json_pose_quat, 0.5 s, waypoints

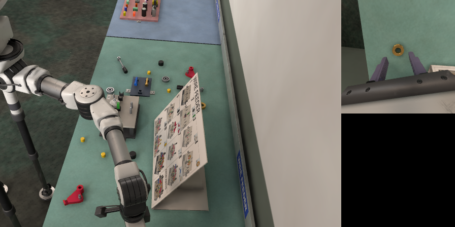R 732 -480 71, 0 -1 -100, -34 94 -1, 52. Base. Camera 797 -944 1016, 2 72 -69, 100 4 7
{"arm": {"position": [0.732, -0.480, 0.071], "rotation": [0.000, 0.174, -0.985, 0.006], "gripper": 0.052}, "base": [0.000, 0.000, 0.000]}

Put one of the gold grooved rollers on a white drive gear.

{"arm": {"position": [0.733, -0.480, 0.031]}}
